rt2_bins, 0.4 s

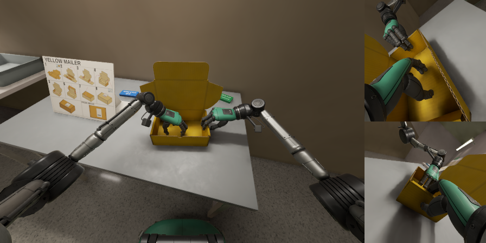R 521 -119 830, 2 50 -87, 2 87 50, 10, tips 15 38 123, 23 63 125, 5 63 125, -10 43 58, -22 41 52. L 519 38 797, 1 1 -100, 0 100 1, 57, tips 14 -12 124, 24 -84 125, 6 -83 125, -10 -41 64, -21 -40 59. Base. Head 0 38. Camera 149 0 1271, 69 0 -73, 0 -100 0

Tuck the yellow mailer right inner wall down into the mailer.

0 128 129 119 85 129 128 254 128 130 127 128 127 127 128 126 127 128 128 126 128 128 127 128 128 128 128 128 128 101 128 128 128 128 128 128 128 128 128 128 128 128 128 128 128 128 128 128 128 128
